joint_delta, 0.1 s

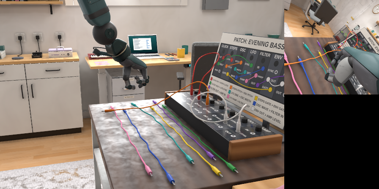R joints 8 37 120 -16 -8, 583 -64 926, 3 -9 -100, 100 -3 3, 5, tips 18 32 106, 18 62 108, 6 43 74. Torso joints 705. Camera -10 -821 1188, 61 75 -28, 78 -63 -1

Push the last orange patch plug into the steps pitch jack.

R471533516464467499t500500500i500500500m500500500
